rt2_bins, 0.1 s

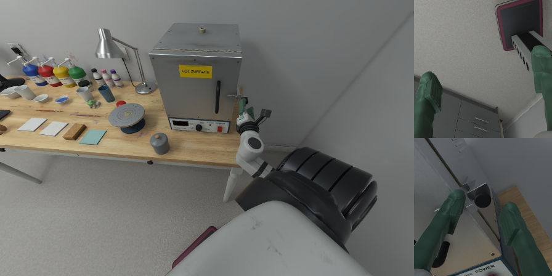R 367 -476 275, 70 -71 0, -50 -50 -71, 40. L 270 288 435, 0 0 -100, 0 -100 0, 100. Camera 108 -48 661, 48 -40 -78, -64 -77 0

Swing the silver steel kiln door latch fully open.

0 133 123 129 128 128 128 152 128 128 128 128 128 128 0
